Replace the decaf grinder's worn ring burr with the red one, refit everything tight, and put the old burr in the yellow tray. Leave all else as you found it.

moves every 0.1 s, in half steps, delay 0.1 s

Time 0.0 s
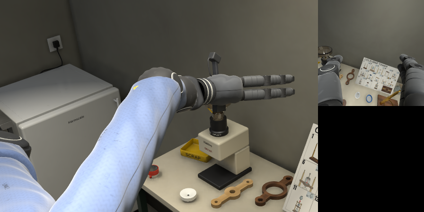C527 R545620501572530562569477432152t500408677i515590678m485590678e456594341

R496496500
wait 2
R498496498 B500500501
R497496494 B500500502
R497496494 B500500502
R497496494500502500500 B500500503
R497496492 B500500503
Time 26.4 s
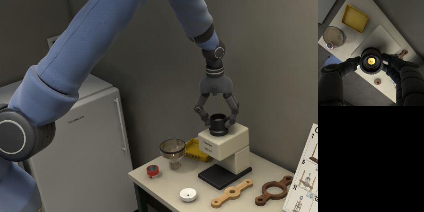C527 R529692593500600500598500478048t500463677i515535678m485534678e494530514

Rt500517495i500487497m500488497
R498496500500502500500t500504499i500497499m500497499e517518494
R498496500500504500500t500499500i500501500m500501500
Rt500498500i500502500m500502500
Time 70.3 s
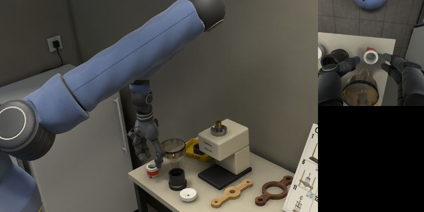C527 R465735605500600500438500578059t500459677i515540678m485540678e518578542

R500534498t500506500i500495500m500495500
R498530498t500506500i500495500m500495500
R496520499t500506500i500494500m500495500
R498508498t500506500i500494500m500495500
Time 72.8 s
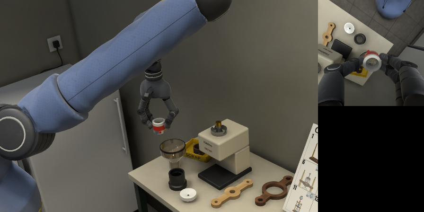C527 R480691602499600500408499539039t500470676i515531678m485531678e518562511

R595442482498460498500
R602458481498462498500
R606472481498464498500
R608484480500468498500
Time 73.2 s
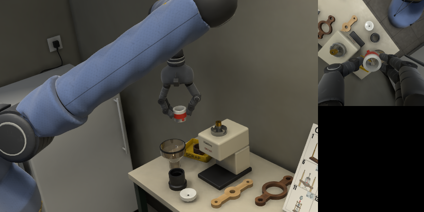C527 R500681598498600500401498512038t500470676i515531678m485531678e519561497

R608494480500470498500e494490483
R604502481500474496500e484472498
R593506482500480496500e490482501
R561508486500488496500
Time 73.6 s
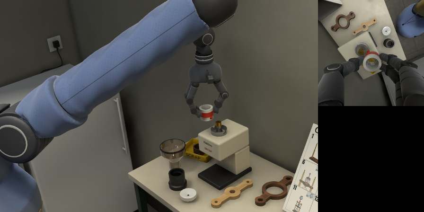C527 R525681594498600499401498489038t500470676i515531678m485531678e517558491

R533512492500494496500
R514518496500496498500
R504524498
R500528498
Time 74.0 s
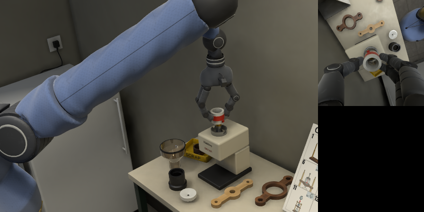C527 R530686593499600498401498486038t500470676i515531678m485531678e518560492

R498528498
R498518498
R496506499
R496496499502500498500
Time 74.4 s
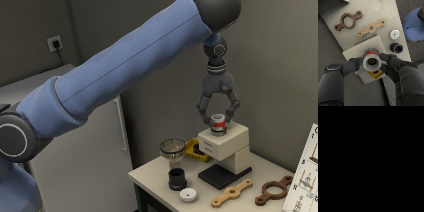C527 R530691593499600498401499486038t500470676i515531678m485531678e520563492

hold
hold
hold
R500498498
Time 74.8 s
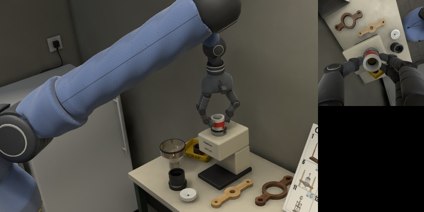C527 R530690593500600499401499486038t500470676i515531678m485531678e520563492

R500500498
R498504498
R498506498
R498508498
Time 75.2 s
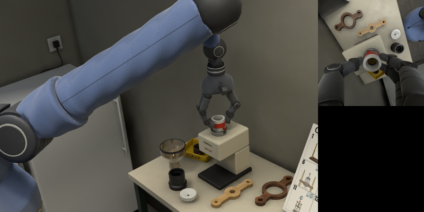C527 R530692593500600499401499486038t500470676i515531678m485531678e520563492

R498510498
R496510499
R496508499
R498504498
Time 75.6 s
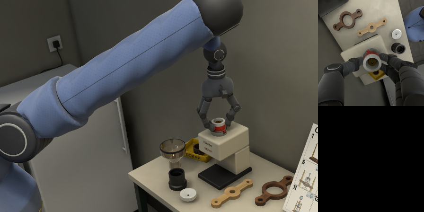C527 R530695593500600499401499486038t500470676i515531678m485531678e521565493

hold
hold
Rt500506499i500494499m500495499
R498500496500502500500t500501500i500499500m500499500
Rt500499500i500501500m500502500
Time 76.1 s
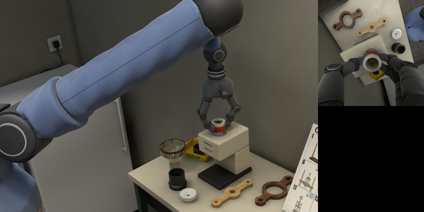C527 R530695593500600499401499486039t500470677i515531678m485531678e521565493

R498496498500502500500t500497500i500503500m500503500
R498476498500502500500t500496500i500504500m500504500
R498454498t500500499i500500499m500499500
R494450497t500492500i500507500m500507500
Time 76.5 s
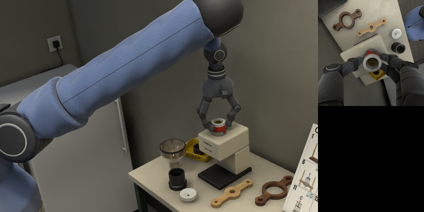C527 R531694593499600499401499487045t500466677i515534678m485534678e521565492

R492460497t500486500i500512500m500512500
R489472495500498498500
R481480496503496496500
R459486491510492487500
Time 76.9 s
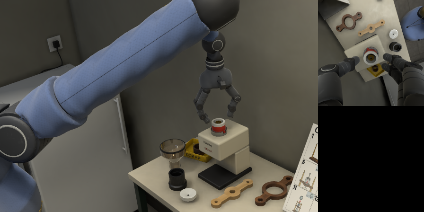C527 R529685593500600499401500486069t500453677i515545678m485545678e518560489

R437488484517490478500
R427490479524486469500
R421496480526484465500
R413510481524480467500
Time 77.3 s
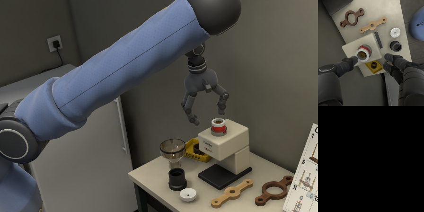C527 R519684591515598511404517480071t500452677i515546678m485546678e518560479

R407526481519476471500
R411546481508472481500e510518519
R421562482497470490500e517526538
R438578486490470497500e528544545
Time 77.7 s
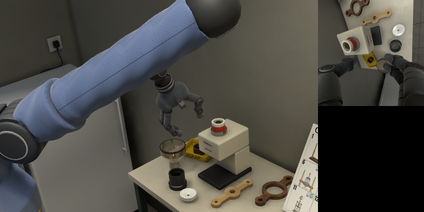C527 R499691587532590528416541465072t500452677i515546678m485546678e519562482

R450586490486472502500e534558544
R467586494478474515500e531562534
R479580497469478524500
R488568500467482528500
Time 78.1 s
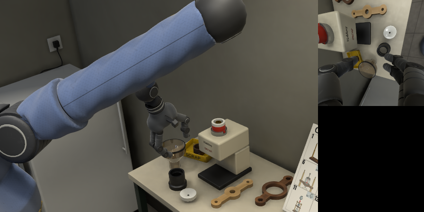C527 R490708585525594523423533446072t500452677i515546678m485546678e523569491

R492564501471484528500
R496558500477488523500
R496558500484490516500
R496548500491492509500
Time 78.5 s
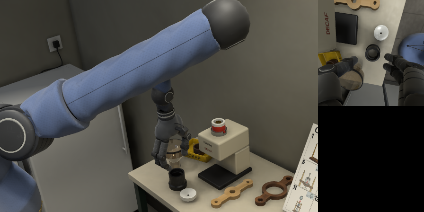C527 R488724585503600502427503432072t500452677i515546678m485546678e526578504

R498524496
hold
hold
hold
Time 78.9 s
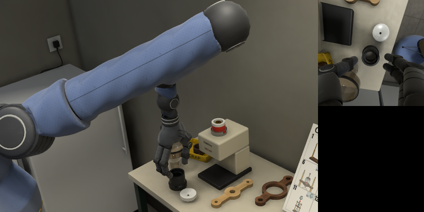C527 R488729585500600500428500430072t500452677i515546678m485546678e527580506

R500512502
R500528504t500504500i500496500m500496500
R500538502t500505500i500495500m500495500
R498536498t500505500i500495500m500495500
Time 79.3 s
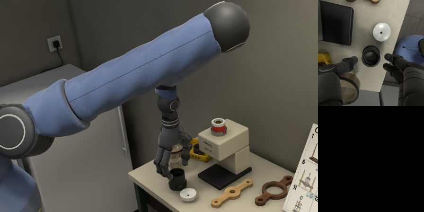C527 R488733586500600500428500430070t500453677i515546678m485546678e527581508

R498528498t500505500i500495500m500495500
R498518498t500505500i500495500m500495500
R498508498t500505500i500495500m500495500
Rt500505500i500495500m500495500
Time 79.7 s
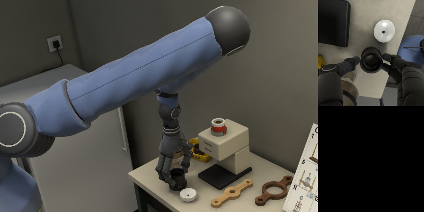C527 R488740585500600499428500430058t500459677i515540678m485539678e528584511

Rt500505500i500495500m500495500
Rt500501500i500499500m500499500
Rt500509498i500494499m500493499
Rt500519495i500487497m500486497
Rt500526492i500481495m500481495
Rt500524492i500481495m500481495
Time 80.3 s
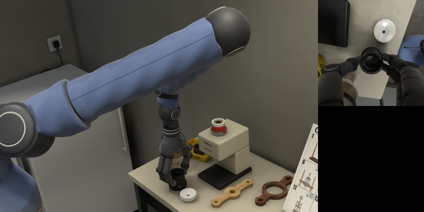C527 R488740585500600500428500430049t500464676i515536678m485536678e528585511

R498494498t500525492i500479494m500479494
R498478498
R498458500500494500500
R498432500500480500500
R500414498500464500500
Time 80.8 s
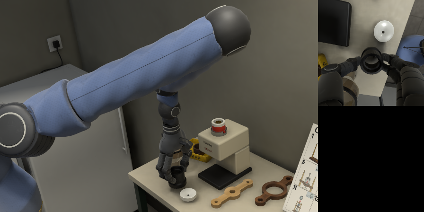C527 R488736586500600500429500429048t500465676i515535678m485536678e528583509

R502398500500444500500
R506390501500430498500
R512384502498418498500
R516388502498412498500
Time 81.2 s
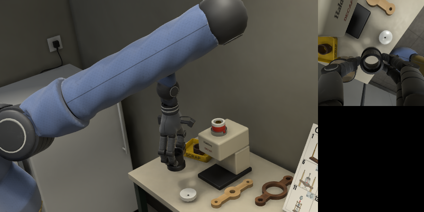C527 R489716586500600501461501408048t500465676i515535678m485536678e524571500

R525394505498412498500
R531402504498414500500e461432475
R537410507498418500500e461438479
R545416508498420498500
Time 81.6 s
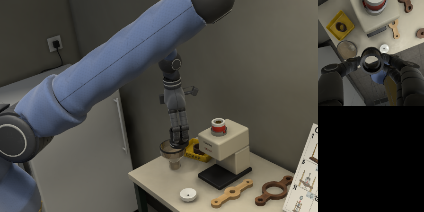C527 R495693587500600500525500403048t500465676i515535678m485536678e516555492

R556428511498422500500
R572442515498424500500
R585458516500426500500
R593476519500430498500
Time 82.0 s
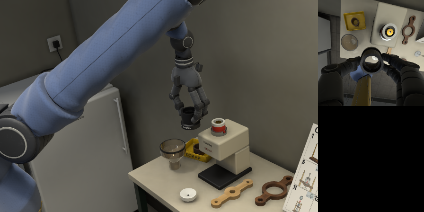C527 R507678589500600499574499433048t500465676i515535678m485536678e508544490

R595492516500438498500
R572506513500456498500
R543510507500474498500
R520514501500486498500
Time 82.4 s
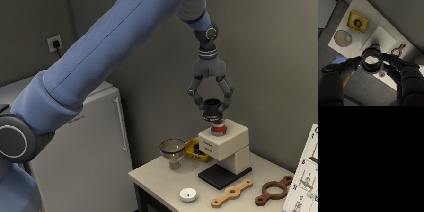C527 R527677593500600498596499473048t500465676i515535678m485536678e506541496

R506514501502492498500
R500522498
R498526498
R498520498
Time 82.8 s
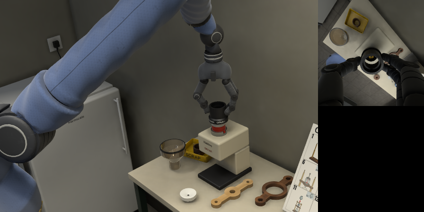C527 R529681593501600498598499478048t500465676i515535678m485536678e507543497

hold
hold
hold
hold
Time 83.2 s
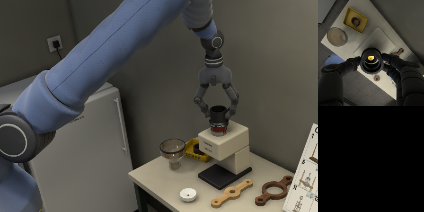C527 R530684593501600498598499478048t500465676i515535678m485536678e508544498

R496500499
R494504501
R494506501
R496508499
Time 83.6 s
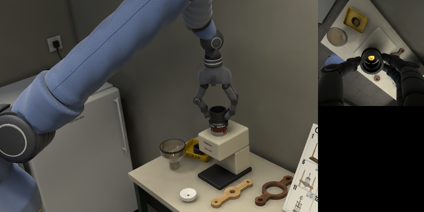C527 R529685594501600498598499478048t500465676i515535678m485536678e508545498

R498508496
R499506494
hold
R498498496
